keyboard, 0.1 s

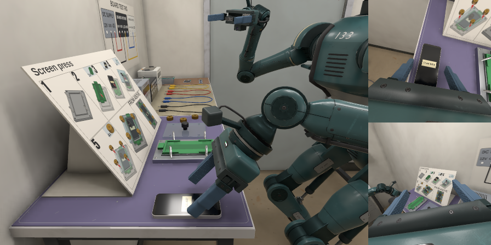R 136 -39 840, -78 7 -62, -62 -13 77, 110. L 10 269 331, -66 75 2, 4 1 100, 78. Base. Camera 304, -2 37 93, 100 4 0

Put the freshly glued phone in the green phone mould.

L> a5 f6
